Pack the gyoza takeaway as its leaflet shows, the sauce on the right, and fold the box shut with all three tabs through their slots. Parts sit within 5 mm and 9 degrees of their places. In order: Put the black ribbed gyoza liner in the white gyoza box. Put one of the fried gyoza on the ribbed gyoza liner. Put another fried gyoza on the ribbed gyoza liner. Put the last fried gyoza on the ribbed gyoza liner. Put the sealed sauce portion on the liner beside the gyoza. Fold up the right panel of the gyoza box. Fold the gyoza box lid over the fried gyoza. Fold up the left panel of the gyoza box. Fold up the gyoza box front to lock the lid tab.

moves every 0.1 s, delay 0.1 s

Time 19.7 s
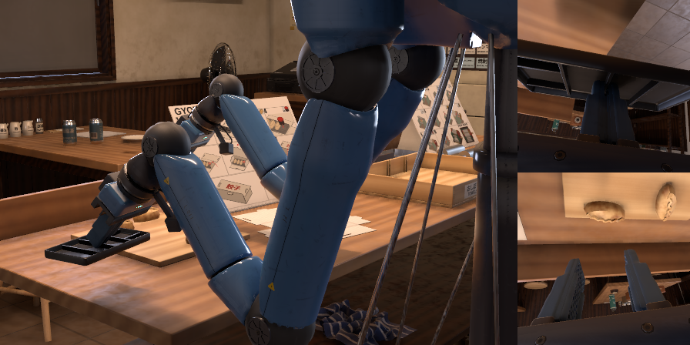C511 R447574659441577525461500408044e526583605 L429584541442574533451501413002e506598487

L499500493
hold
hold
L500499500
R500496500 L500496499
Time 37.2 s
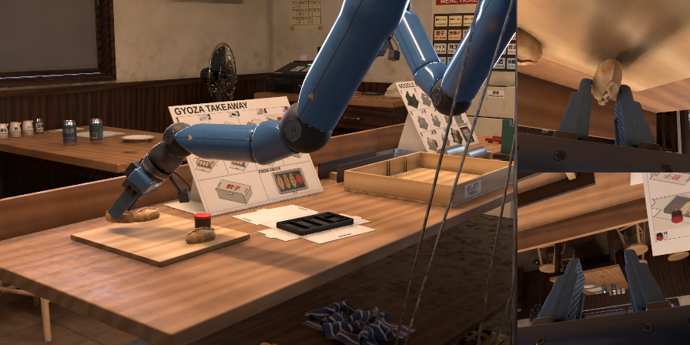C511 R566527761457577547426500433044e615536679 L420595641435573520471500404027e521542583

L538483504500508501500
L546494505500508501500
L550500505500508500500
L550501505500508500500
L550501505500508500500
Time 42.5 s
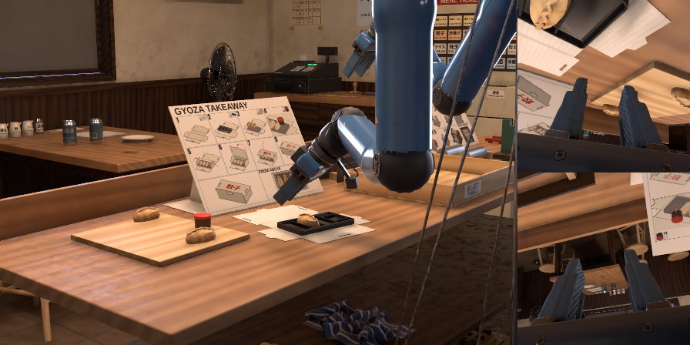C511 R566527761457577547426500433044e615536679 L510590642439574528460501409037e559553546

L475499486500482499500
L475499486500482499500
L475500486499482500500
L476500486499482500500
L476500486500482499504
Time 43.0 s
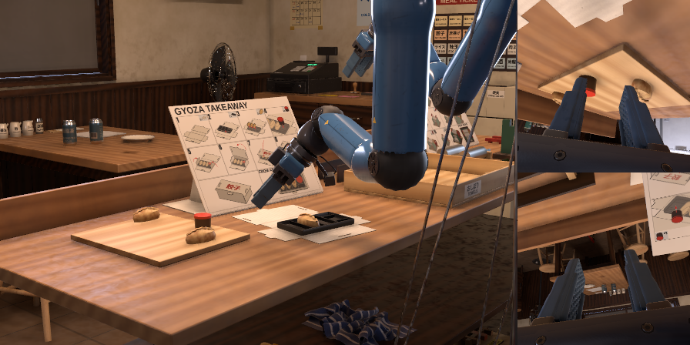C511 R566527761457577547426500433044e615536679 L496590634434575505493501400037e558553554

L476500486500482499500
L476499486500482500505
L477499486499482500500
L477500486499482499500
L477500487500482500500
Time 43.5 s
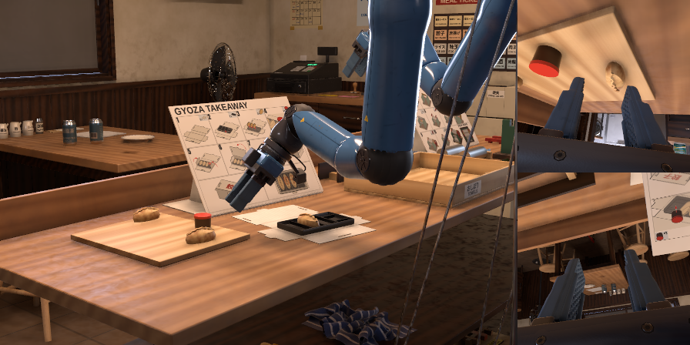C511 R566527761457577547426500433044e615536679 L484590627437576485524501403042e555553563

L478501487500483500500
L479503487500483499500
L480505487500483499503
L485509490500486500500
L491511493500490500500
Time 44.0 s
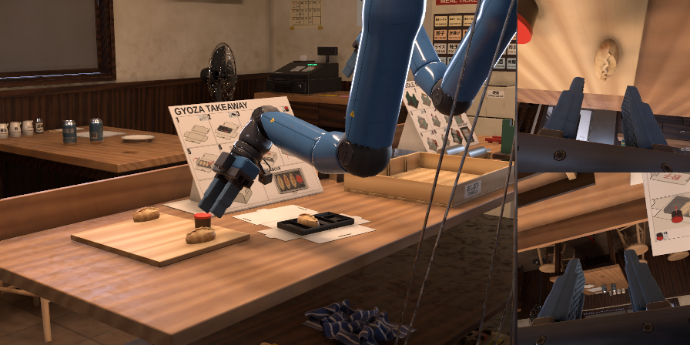C511 R566527761457577547426500433044e615536679 L471592619447577463557500418042e547551573

L497507496500494500500
hold
L500500500
hold
hold
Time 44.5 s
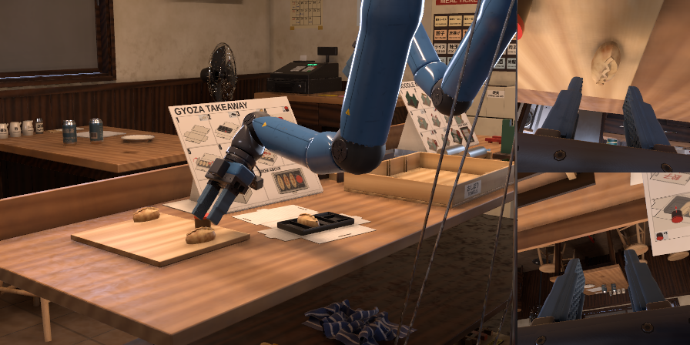C511 R566527761457577547426500433044e615536679 L470595618450577460563500423045e545551576

hold
L497507497
L494514495
L494516495
L495513496
L497508498
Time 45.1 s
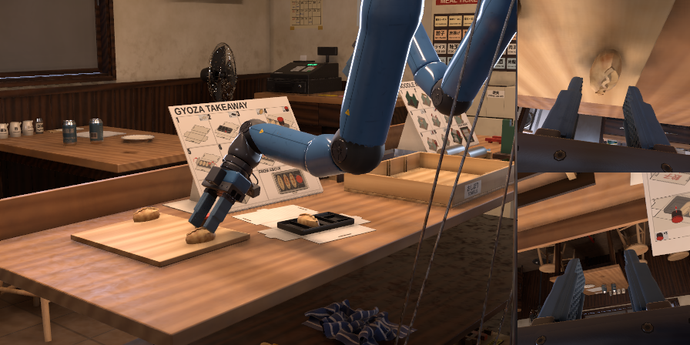C511 R566527761457577547426500433044e615536679 L468599616450577459563500423045e544551575

hold
hold
hold
hold
L500499499500500500497
L500499499500500500496
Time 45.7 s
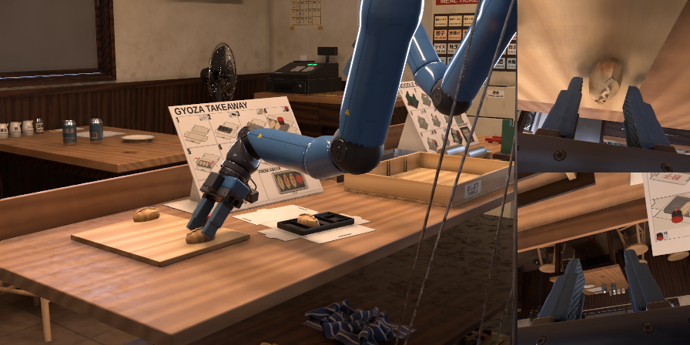C511 R566527761457577547426500433044e615536679 L467602616450577460563500422045e544550575

hold
L501500500500500500497
hold
L500500500500500500497
hold
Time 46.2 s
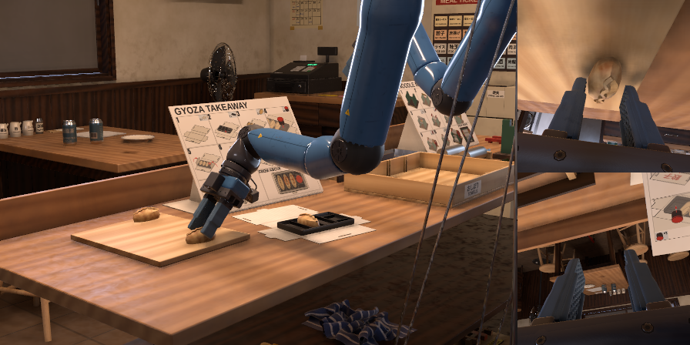C511 R566527761457577547426500433044e615536679 L467601615450577460563500423038e544551575

L500500500500500500497
hold
L500499500500500500497
hold
hold
